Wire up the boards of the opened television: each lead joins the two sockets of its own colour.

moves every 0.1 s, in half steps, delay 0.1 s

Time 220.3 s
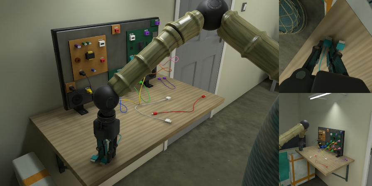C526 R472643406497600493407500538022e566523457

R500502500
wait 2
R500476504
R503450512502504500500e524476506
R510438541502520500500
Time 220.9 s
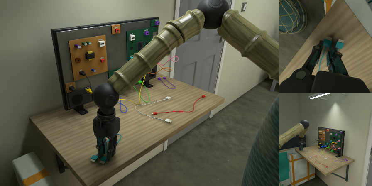C526 R472639407497600494408500538022e567522457

R516442572500536498500
R520450596500548498500
R523460608502556498500
R522464612502562498500e553464515
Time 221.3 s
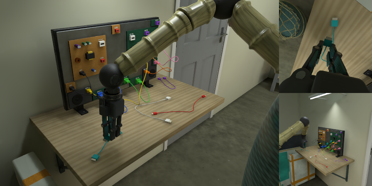C526 R476628424496600495423500564022e577513460

R524466613502566498500e549468512
R524470613502570500500e546466504
R522470612504572500500e540466497
R522472612504572500500
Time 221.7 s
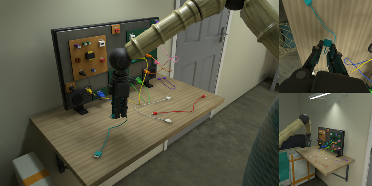C526 R482621449495600499465500594022e588506462

R522472614502574502500
R524472615502572504500
R522472614502570504500
R520472612502568504500e516488501
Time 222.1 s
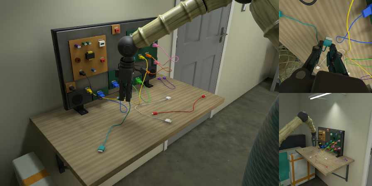C526 R487615474494600503520499598022e595500462

R518474614502564504500e514494505
R516476614502558504500e507502507
R511476607502550504500
R502480591502536502500
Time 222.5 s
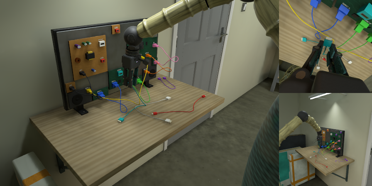C526 R491609499493600506562500578022e599499463

R492486572502522502500
R482494549502510500500
R477498532
R483500515
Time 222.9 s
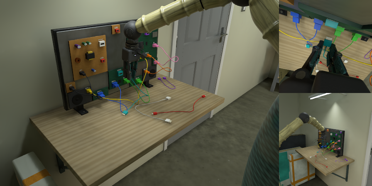C526 R489606514494600507573500568022e596502465

R494500503500500502500
hold
hold
hold
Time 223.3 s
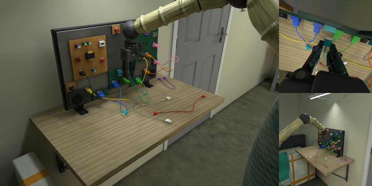C526 R488607515493599507574500568022e595504466

hold
hold
R494498499502500500500
R488498499504502502500
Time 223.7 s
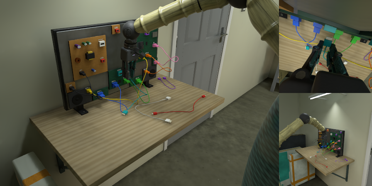C526 R488607515493599508574500568022e595504466

R488498501504502502500
R490498501504500500500
R494500503
R494500505
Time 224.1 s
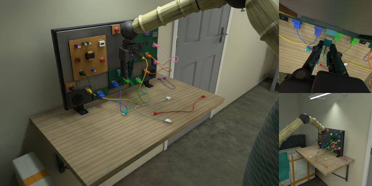C526 R485606515492599510574499567022e593504464

R495500506
R495500506
R494500505
R491498509
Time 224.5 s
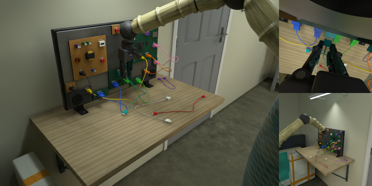C526 R484607517492599510574499567022e592505465

R489498511
R487498515e495514510
R484500517
R482500519
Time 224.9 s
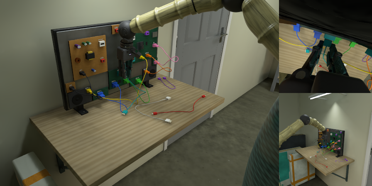C526 R483606518493599509574499567022e590508466

R487500515
hold
R493500509
R498500502
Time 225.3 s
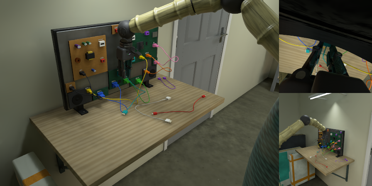C526 R483606518494599508574499567022e589509467

R502500498
R504500496
hold
hold
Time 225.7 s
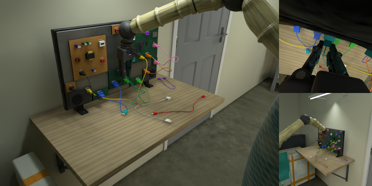C526 R483607518492599510574499567022e591507466

hold
R500498500500500500511
hold
hold
hold
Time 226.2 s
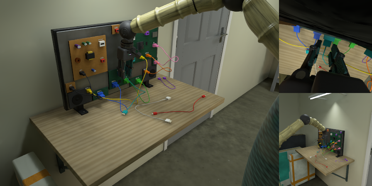C526 R483606518492599510574499567033e591507466

hold
hold
R511478485
R525458468500496500500
R535458443500474498500
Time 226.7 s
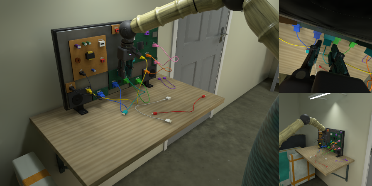C526 R484605517492599510574499567033e592505465

R537480423499448494514e552468502
R524518414499426492500e542494522
R510550411497412492500e523518534
R502562412497406492500e510536541
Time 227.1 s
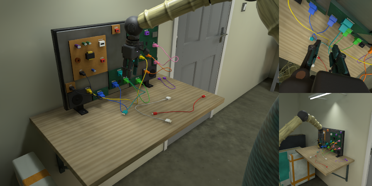C526 R490601501491599507545497589048e602498465

R497562417497406494500e504544545
R497564421496408498500e500550544
R492566425496408500500e492556543
R477566438496408500500e478570544
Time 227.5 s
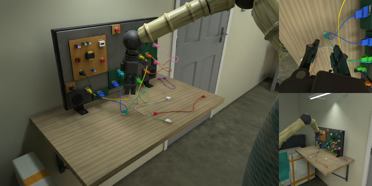C526 R490615483493600500476499597047e604507474

R464564457496412502500
R459556492496430504500
R462544523498452504500
R476538524498476502500
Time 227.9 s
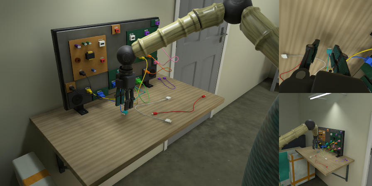C526 R483628474494600493423500564047e597523482

R491536507
R498522500
R500506498
hold
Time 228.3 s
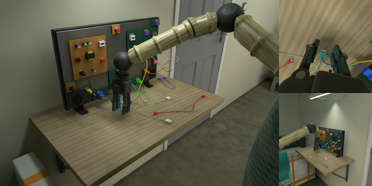C526 R480636477495599491416501555047e594530484

hold
R500510500502500500489
R500518500e499514506
R500522500500500502500e499518508
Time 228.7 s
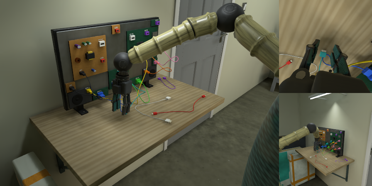C526 R480637477494599492416500555041e594530484

R500522502
R500518502
R502512502
R509506513
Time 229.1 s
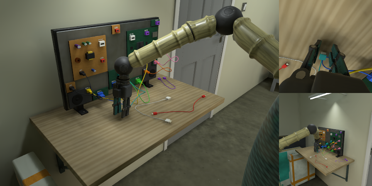C526 R480641477494599491416499555036e593533485

R514502521
R518500526
R518500528
R518498530
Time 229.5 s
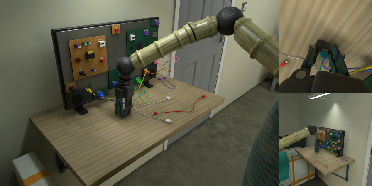C526 R483642481493599491416499555036e596533487

R519498530
R518498526
R514500521
R507500513
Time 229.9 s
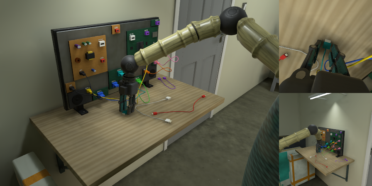C526 R487642488493599491416499555036e600533489

hold
hold
hold
hold
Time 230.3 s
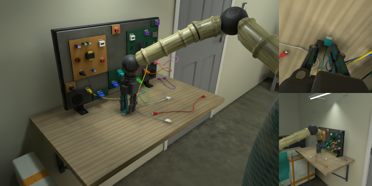C526 R488642489494599491416499555036e601533490

hold
hold
hold
hold
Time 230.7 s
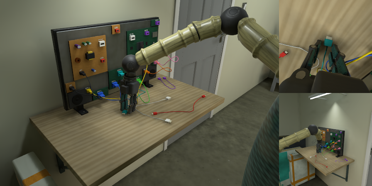C526 R488642489494599491416499555036e601533490

hold
hold
hold
hold
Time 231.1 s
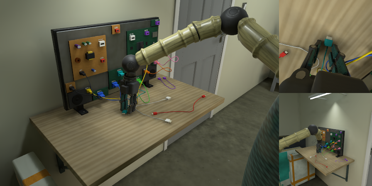C526 R488642489494599491416499555036e601533490

hold
hold
hold
hold
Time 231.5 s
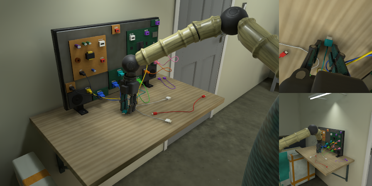C526 R488642489494599491416499555036e601533490

hold
hold
R498500500501498488497e478510494
R494502501502496476500
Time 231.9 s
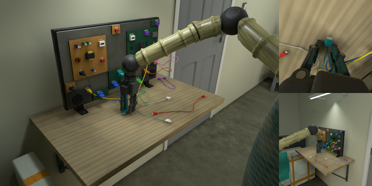C526 R488642489494599491416499555036e601533490

R490502499500496472500
R492502499500496474500
R498500500
hold
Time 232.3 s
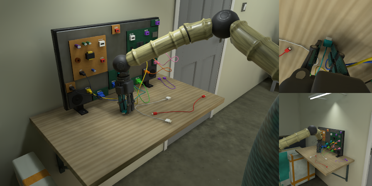C526 R487642490512599492416515552033e590537485

hold
R500500500500500498467
hold
hold
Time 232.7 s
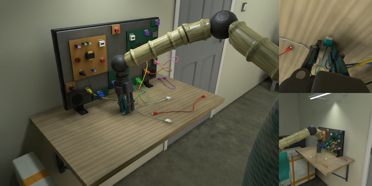C526 R487642490514599492416516552033e589537485

hold
hold
hold
R498472498502500500500
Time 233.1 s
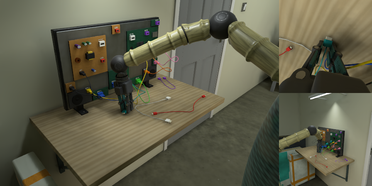C526 R487643490515599492416517552023e588537484

R503444494504506500500
R524436476510524501500
R547442462516542501500e542416478
R559430487522558502500e553404470
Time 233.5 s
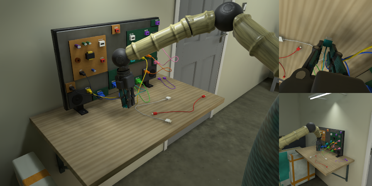C526 R490632486513599496424513563023e591528482

R564416526524570504500
R558410551526578506500
R549410562527580508500
R540410568529582513500e535420441
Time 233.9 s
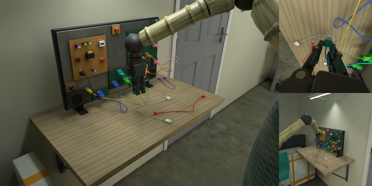C526 R503614492510599509467495594023e604507473

R538410570529582517500e531428440
R538412574529580519500e525434438
R533420577528576521500e517444441
R517452580524570522500
